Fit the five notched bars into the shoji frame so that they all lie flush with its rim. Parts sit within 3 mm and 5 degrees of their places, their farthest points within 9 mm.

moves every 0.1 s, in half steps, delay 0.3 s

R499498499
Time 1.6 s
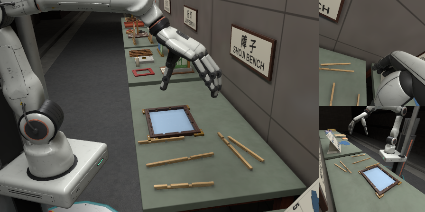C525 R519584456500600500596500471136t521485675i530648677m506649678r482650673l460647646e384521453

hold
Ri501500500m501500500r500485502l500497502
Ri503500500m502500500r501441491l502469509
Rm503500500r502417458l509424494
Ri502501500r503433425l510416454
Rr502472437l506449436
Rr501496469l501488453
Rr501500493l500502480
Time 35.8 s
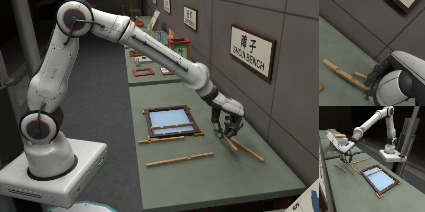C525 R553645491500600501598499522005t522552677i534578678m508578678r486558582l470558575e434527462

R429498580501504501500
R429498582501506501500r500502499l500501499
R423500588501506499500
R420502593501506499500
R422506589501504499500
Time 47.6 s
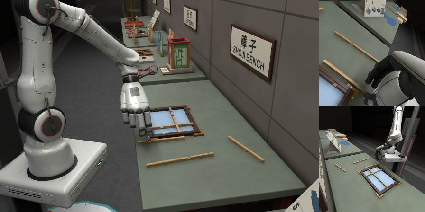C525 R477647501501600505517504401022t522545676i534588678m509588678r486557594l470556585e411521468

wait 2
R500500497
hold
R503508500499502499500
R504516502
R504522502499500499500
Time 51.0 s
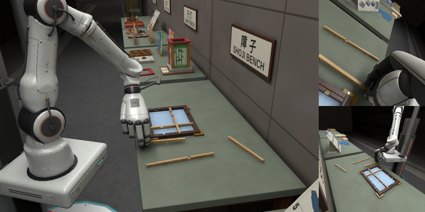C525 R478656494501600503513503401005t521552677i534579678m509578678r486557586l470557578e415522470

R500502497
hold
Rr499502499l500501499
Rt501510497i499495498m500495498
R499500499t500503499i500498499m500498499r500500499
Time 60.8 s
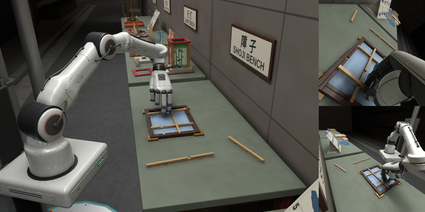C525 R501655565492600495514496401005t522553677i533579678m508579678r486561579l469559572e441563519

hold
R494500500
R497496500500498503500
R497496500
R496496501503498503500
R497498503
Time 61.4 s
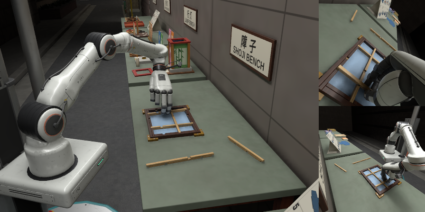C525 R501655565492600495514496401005t522553677i534579678m508579678r486561579l469559572e442563519

R496502501t498512496
R496506501
R496510501
R494510500
R497498500
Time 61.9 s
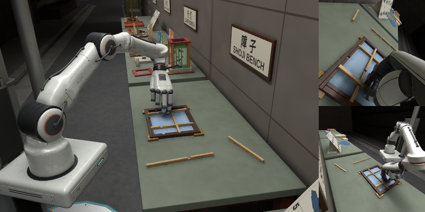C525 R501655566491599496515497401005t521553677i534579678m508579677r486561579l469559572e442563519

hold
hold
hold
hold
hold
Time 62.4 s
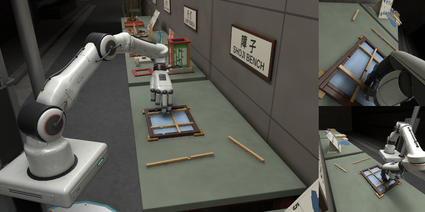C525 R501655566491599496515497401005t521553676i534579678m508579677r486561579l469559572e442564519

R494498500
R494496500
R496494501
R497494503500498500500t497512496i498492497
R496498504
R494502503
R496506501
R496510501
R499498499500500500500
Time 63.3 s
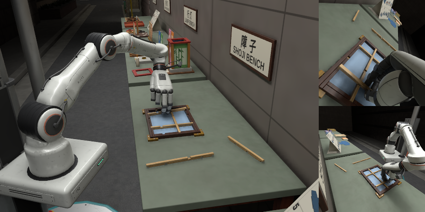C525 R501655566491599495516497401005t521553676i534579678m508579678r486561579l469559572e442564519

R497496500
hold
hold
hold
hold
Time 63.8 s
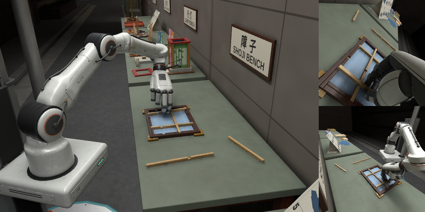C525 R501655566491599495515496401005t520553676i533579678m508579678r486561579l469559572e442564519

R494498500
hold
R496500498
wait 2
R497500497499502501500
R497502497
hold
R496504498
hold
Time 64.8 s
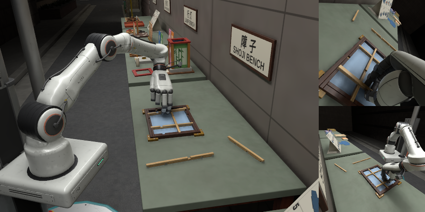C525 R501655566491599495515496401005t520552676i533579678m508579677r486561579l469559572e442564519

hold
hold
R497502497
R497500497
hold
R497500497
hold
R497502497
R497504497t499512497m500493497
R497506497
R496506498
R496506498
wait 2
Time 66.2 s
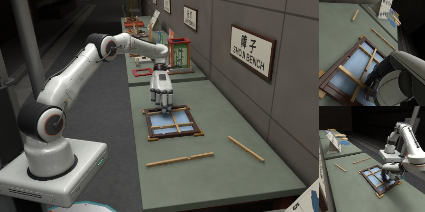C525 R501655566491599495514496401005t520552677i533578678m509578677r486561579l469559572e442564519

R497504497
R497502497
R497500497500502500500
hold
R497502497
R497504497
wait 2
R499502499t500506498i499497499m500497499
R499498499t500501500i500500501m500499500
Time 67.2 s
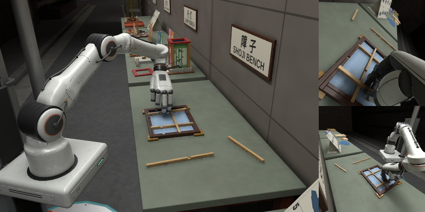C525 R501655566491599495514496401005t520552677i533578677m509578677r486561579l469559572e442564519

Rt500499500i500501500m500501500
R499496499t500499500i500501500m500502500
R499486499t500498499i500502499m500502499
R500472500t500498500i500503500m500503500
R506464503503500497500t500494500i500507500m500507500r500497504l501498505
R514470506506500495500t501495500r500496505l500498504
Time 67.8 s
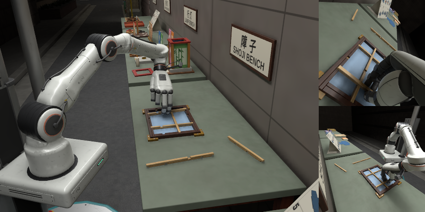C525 R501654566490599495514496401009t520549677i533580678m509580677r486561579l469559572e442564519

R531482515510500490500t501497499i500504500r500497509l501498508
R542494524513500488500r500500506l501499505
R542500524515500486500t501501500i500501500m500501500r500500504l501500503
R536504518513500488500r500500503l500500502
R521514511509500492500r500500503l500500502
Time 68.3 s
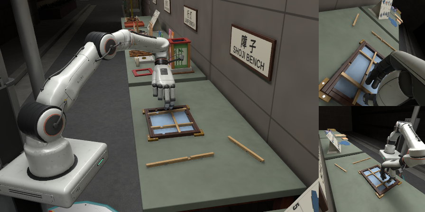C525 R508648570497600501513502401021t521544676i533587678m509587677r486558588l469556580e443563518

R507524502r500500503l500500502
R500528497r500500503l501500502
R499528496i501501501
Rm500501501l501499501
R497518497m500502502l500499501
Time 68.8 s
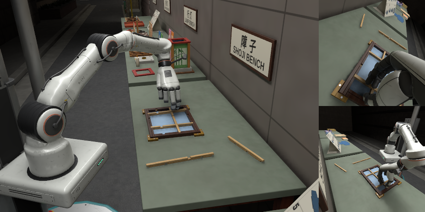C525 R513652573503600507514507401020t521545677i533587677m509587677r486558593l469556583e444564518

Ri501504501
Ri501505502m500503503
R497514500m500504503
R497496500i501506502
R497474494i501506502m500505503
R498462483i501504501
R500462467i500499499m500500499
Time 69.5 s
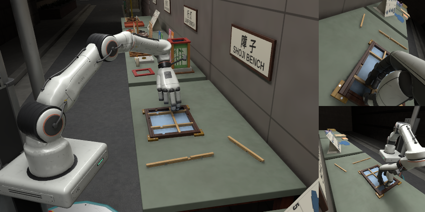C525 R513653572503600507514506401019t521545677i533586678m509586677r486558594l470555585e443564518

R499476438500498500500i500497499m500498498
R500486409499496501500
R500492385
R500494374499498501500
R500496366496498501500
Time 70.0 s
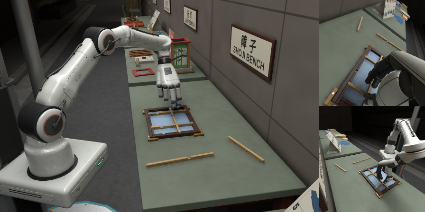C525 R513646562503600507515507401022t521545677i534589678m509589678r486558594l470555585e441551509

R500496366496496501500
R502498367496496501500
R502496367496498501500
R500496366493498501500
R500496366
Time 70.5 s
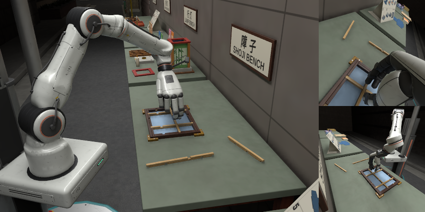C525 R513646528502600507518507402022t521545677i534588678m509588678r486558594l470555585e434534488

R502498367494498500500
R502498367496498501500
R500500371496498501500
R501504381494498500500
R502510408494498500500
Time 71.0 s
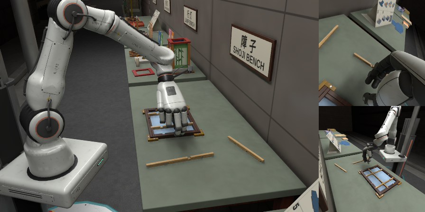C525 R513646492501600506521505402022t521545677i534588678m509588678r486558594l470555585e426525471

R502514435494498500500
R501512466
R500508486
hold
hold
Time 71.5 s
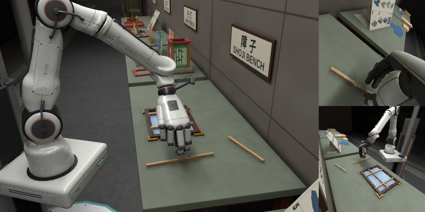C525 R512648468500600504523504403022t522545677i534588678m509588678r486558594l470555585e423523465

hold
hold
R500508500
R500516500500500497500
R500522497
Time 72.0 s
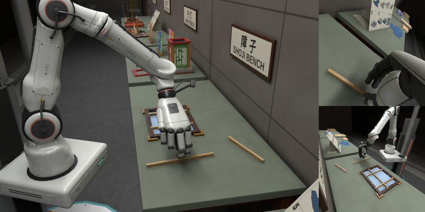C525 R512649467500600503523503403022t522545677i534588678m509588678r486558594l470555585e424523465

R500520497499502499500
R499522499
R499522499
R499522499
R499518499
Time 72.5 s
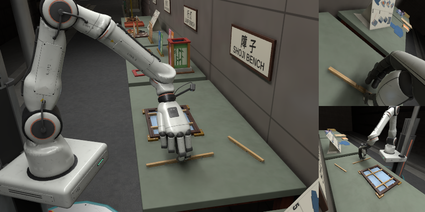C525 R513654467501600502522502402022t522545677i534588678m509588678r486558594l470555585e427525467

R499510499
hold
hold
Rt500505500i500495500m500496500
R499512499
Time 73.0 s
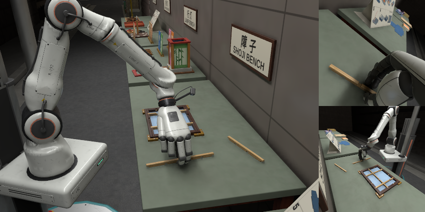C525 R513657467502600502522501402021t521545677i534588678m509588678r486558594l470555585e429525467

Ri500494500m500495500
Rt501507500i500494500m500495501
Ri500494499m500495500
R496514498t501508499i499493499m500495500
Rt501509499i499495500m500494500
R496514496497500500500t501504499i500501500m500495500
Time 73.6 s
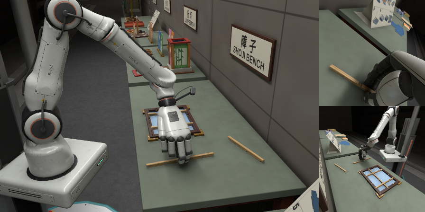C525 R513657467502600503522502403012t520547678i534581678m509581678r486558594l470555585e429525467

Rt502507498i500499499m500499499
R496510496t502512496i499497498m500498498r500500497l501501498
R496490496t502517495i499495498m500496497r500500496l501501496
R497464497t502517495i499495498m500495497r500500496
R497444508497494500500t502514496i499494498m499494497r500500496l501501496
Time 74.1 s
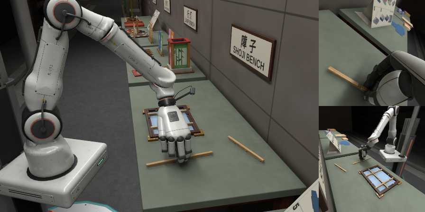C525 R513657468502600503523502403007t520549678i534577678m509577678r486558594l470555584e428525467

R494440522497486500500m499493497r500500496l501501497
R489458543500476500500r500500496l501501497
R482476563500466500500i498493498r499501496l500501497
R477490581499456499500
R474496592499448499500t501514496r500501496l500501497
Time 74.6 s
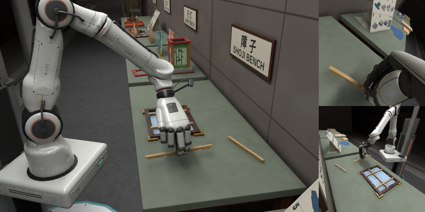C525 R512646471502600501529501404005t521552677i534578678m509578678r486558587l470557578e420522465

R473500597500446500500
R473500597500446500500r500501497l500501497
R474498595501446499500
R474498595503446500500r499502498
R474500595503446500500
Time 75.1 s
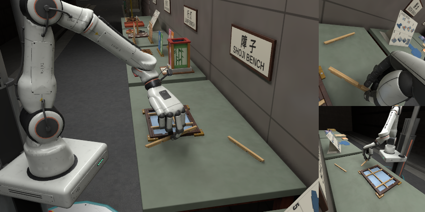C525 R506645494502600500567498426005t520551677i534577678m509578678r486559582l470559574e412521465

R475500597503446500500
R474498595503446500500
R474498595504446499500
R476504591504448499500
R479510583503452500500
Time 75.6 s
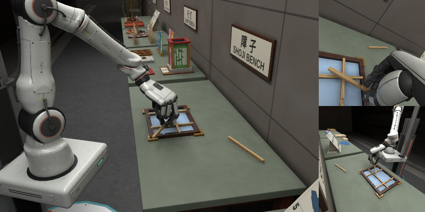C525 R500645520503600500595497468005t520551677i534577678m509578678r486560580l469559572e409521466

R484516565503464500500
R487520545504474499500
R494520522504486499500
R498514507
hold
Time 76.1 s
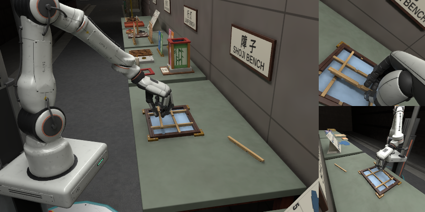C525 R495648542504600501600496509005t520551677i534577678m509578678r486560580l469559572e411521470

hold
R500498497
hold
hold
hold
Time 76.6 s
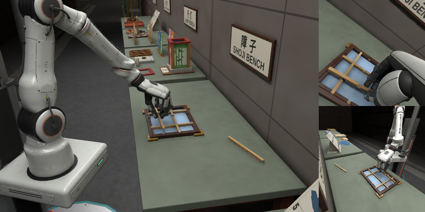C525 R494650544504600503599496513005t520551677i534577678m509578678r486560580l469559572e412522471

hold
R501498499
hold
R500498497
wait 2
R500502500501500501500
R503506500506502503500
R503508500507504502500
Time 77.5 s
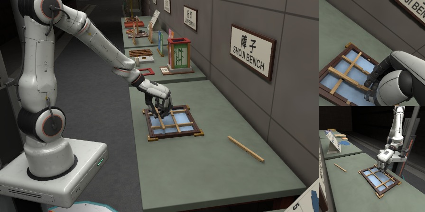C525 R494650544504600503599496513005t520551677i534577678m509578678r486560580l469559572e412522470

R501508499506504500500
R501510499
R501510499503500500500
R499510499t501513496m500494497r500501499
R499510499
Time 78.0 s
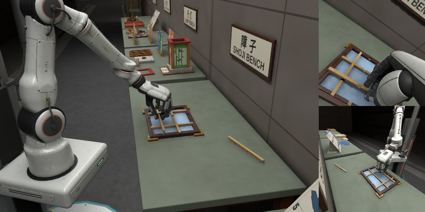C525 R495652544503600507599496510005t520551677i534577678m509578678r486560580l469559572e413522472

R499512499
R499512499
R499498499
hold
hold
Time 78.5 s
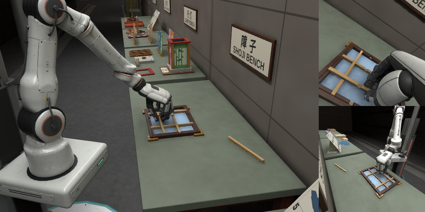C525 R495655544503600508599496511005t520551677i533577678m509578677r486561579l469559572e414522473

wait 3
R499500499t501512496m499495498
Rt500505499i499497499m500498499
Rt500499500i500501500m501500500
R500494497t500499500m500501500
R499486499t500499500i500502500m500502500
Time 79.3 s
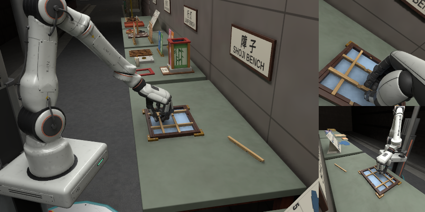C525 R495655544503600508599496511005t520551677i533577678m509578678r486561579l469559572e414522473

R499478499t500498500i500502500m500502500
R496474498497500503500t500497500i500506500m500504500r500499502l500499502
R490478495497498506500t501495500i500509500m500508500
R479486495495496513500t501497499m499507500r500497508l501497507
R471498492494496517500r500498506l501498504
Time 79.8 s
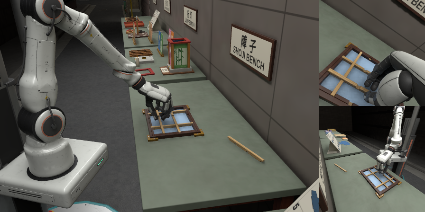C525 R495651544502600507599497511012t520547677i533581678m510581678r486561580l469559573e412522471

R479512495l501498508
R492522497498498504500r500500503
R501528499l501500505
R504528499r500500503
R501524499r500500503
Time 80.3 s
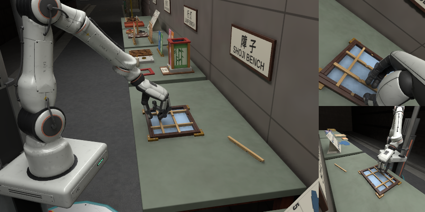C525 R489652543494600504599506513022t521545676i533588678m509588678r486558588l469555582e412522470

Rr500500503l500500501
Ri502506503m501505503r500500503
Rm501506503r500499502
R495516494t501501501i502508503
R495494494i502509503m500507504
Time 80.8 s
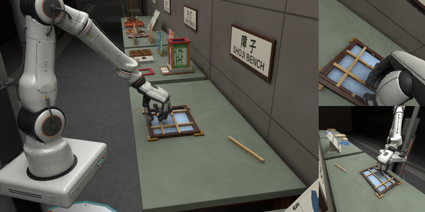C525 R491654544495600504599505513018t521544676i533583677m509584676r486558593l469556585e413522471

R499470493i502510502
R512456489m500505502
R526458481501498501500i499498499m500498499
R549474465500494500500i499495499m500497498
R573484449500492500500m500497498
R593492435500490500500t500500499
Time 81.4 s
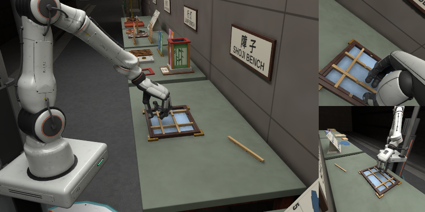C525 R492647542494600504599506514026t522545677i535593679m509592680r486557594l470556585e410521467

R603498429499488499500
R606500426497488497500
R603498426499490496500
R600498429500490497500
R599500430500490497500
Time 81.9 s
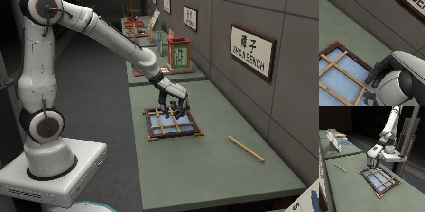C525 R514645527493600502597507523021t522546676i534588678m509588678r486557594l470556585e418522466

R602500430499490496500
R604500427499490496500
R605500424499488496500
R605500424500488494500
R604502427500490494500
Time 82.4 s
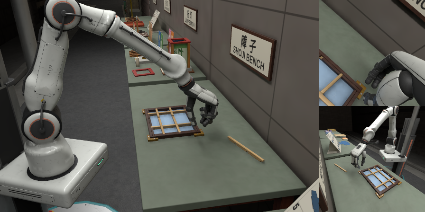C525 R542645508494600501595505532021t522545676i534588678m509588678r486557594l470556585e434527465

R596506433499490496500
R577510445499492496500
R554514461500494497500
R530514480500496497500
R510510493
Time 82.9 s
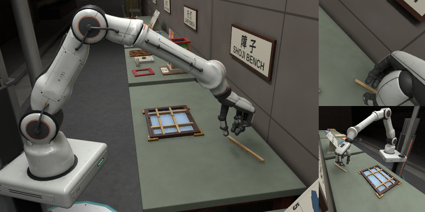C525 R570646488495600500591504542021t522545676i534588678m509588678r486557594l470556585e454538460

R500504500
hold
hold
hold
hold
